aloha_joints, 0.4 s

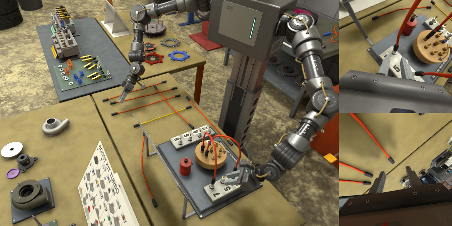R joints 66 54 -123 88 2 -31 -32, 572 -439 898, 65 -3 -76, 50 77 40, 56. L joints 61 46 -85 55 -43 31 32, 613 361 956, 25 -64 -73, -93 -36 -1, 28. Torso joints 931. Base. Camera 1221 587 1876, -53 -51 -68, -70 71 2
[1.060, 0.799, -1.475, 0.954, -0.758, 0.533, 0.552, 0.25, 1.158, 0.939, -2.152, 1.528, 0.035, -0.545, -0.565, 0.51, 0.931, 0.000, 0.000, 0.000]

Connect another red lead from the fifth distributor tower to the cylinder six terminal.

[1.060, 0.798, -1.475, 0.954, -0.758, 0.533, 0.552, 0.25, 1.094, 0.971, -2.135, 1.313, 0.092, -0.422, -0.880, 0.51, 0.931, 0.000, 0.000, 0.000]
